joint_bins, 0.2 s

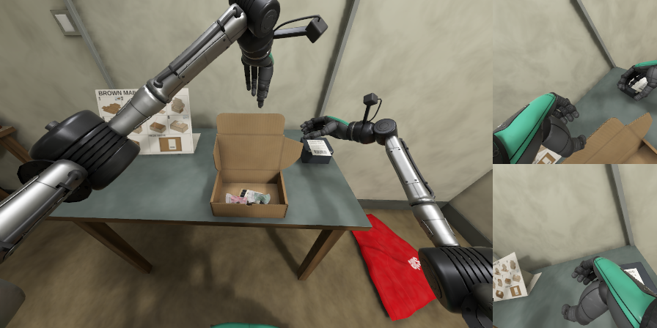R joints 48 28 -12 73 80 -58 26, 679 -186 995, 9 90 -43, 100 -10 -1, 53, tips 15 13 124, 21 81 126, 4 81 125, -12 81 122, -28 83 110. L joints 92 10 -56 80 40 -94 43, 615 -18 1135, 14 2 -99, -98 14 -14, 35, tips 15 -22 124, 21 -72 125, 4 -72 125, -12 -72 122, -27 -74 109. Torso joints 239. Base. Camera 146 4 1298, 75 4 -66, 4 -100 -1

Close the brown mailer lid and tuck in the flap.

119 125 133 128 135 132 122 143 128 128 128 128 128 128 128 128 128 128 128 128 128 128 128 128 128 128 129 128 128 128 94 128 128 128 128 128 128 128 128 128 128 128 128 128 128 128 128 128 128 128
